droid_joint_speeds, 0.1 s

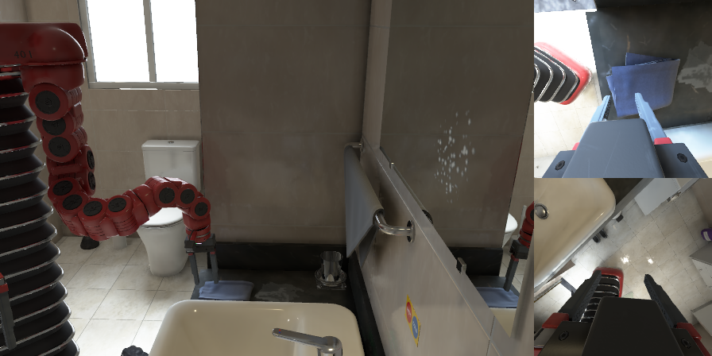R joints 52 35 -34 3 14 -36 19, 654 -169 1169, 0 0 -100, 0 -100 0, 80. L joints 54 2 -31 31 -65 -35 52, 366 425 909, 7 7 -100, 70 70 10, 44. Torso joints 836. Camera 1331 -220 1626, -70 64 -33, 67 74 0

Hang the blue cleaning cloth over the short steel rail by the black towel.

[0.00, 0.00, 0.00, 0.00, 0.00, 0.00, 0.00, 0.00, 0.00, 0.00, 0.00, 0.00, 0.00, 0.00, 0.00, 0.45, 0.000]
